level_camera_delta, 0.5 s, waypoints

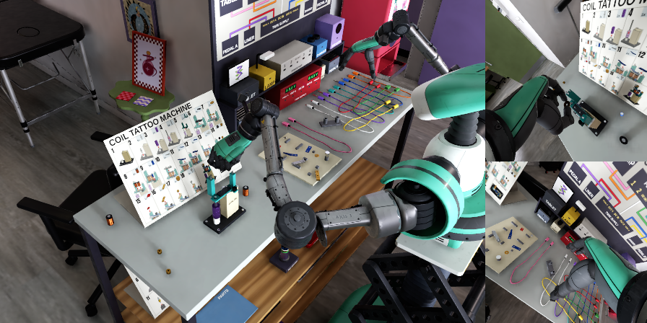R 404 752 1379, 0 100 -1, -85 0 53, 96, tips 15 -12 123, 21 106 124, 4 106 125, -13 107 122, -28 104 102. L -53 841 966, -6 100 8, 91 2 42, 4, tips 18 -33 107, 19 -59 108, 7 -44 65, -10 -42 57, -22 -42 52. Base. Camera 1950, 0 65 76, 100 0 0

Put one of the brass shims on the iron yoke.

R500500500 L487569481500491500496t500497498i501504498m500500500r500500500l501501501 B500500500
